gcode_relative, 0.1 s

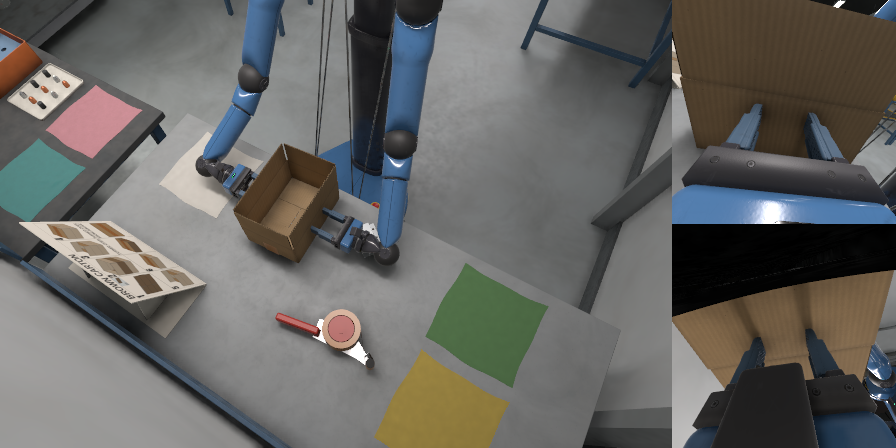R 520 -42 83, -4 100 0, -100 -4 0, 59. L 512 168 83, 4 -100 0, -100 -4 0, 60. Base. Camera 937 549 1239, -34 -26 -90, -52 85 -5

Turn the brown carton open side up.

M100 (base) 0.3 2.1 -0.1
